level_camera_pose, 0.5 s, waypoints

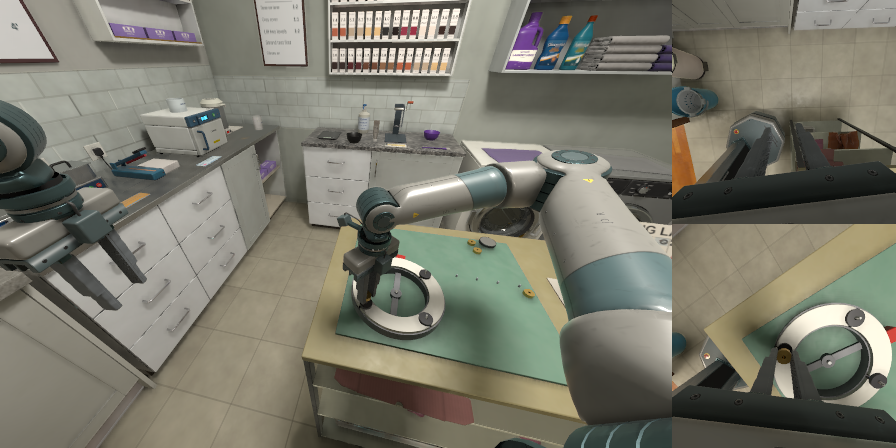R 80 491 357, 0 100 0, 79 0 61, 24. L -370 325 245, 0 100 0, 9 0 100, 44. Base. Camera 1416, 0 60 80, 100 0 0
R520623339500600500579500561024 L408581311500600500509500600044 B500500500

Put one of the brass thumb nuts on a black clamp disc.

R520624339500600500579500561000
